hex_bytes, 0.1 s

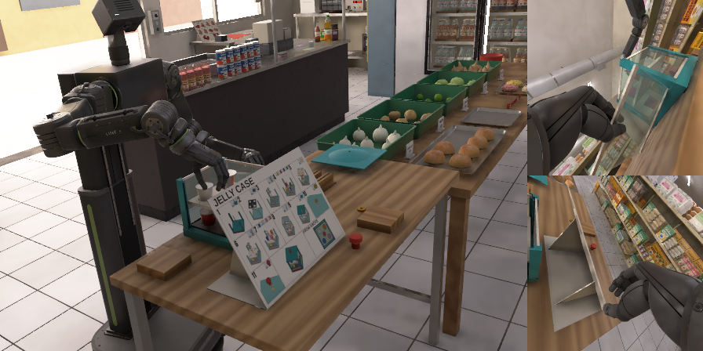R -162 469 1138, 0 100 0, 100 0 7, 20, tips 12 23 104, 18 56 105, 4 56 106, -10 56 102, -24 57 92. L -80 691 1740, 33 42 -84, 18 85 50, 1, tips 13 -29 104, 18 -43 106, 3 -42 104, -11 -38 102, -23 -39 92. Base. Camera 763, -3 37 93, 100 8 0

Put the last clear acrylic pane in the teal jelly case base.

800800800800800800BF48008008008008008008008008008008008008008008007F98087E57C480B810FFF800800800800800800800800800800800800800800800800800800
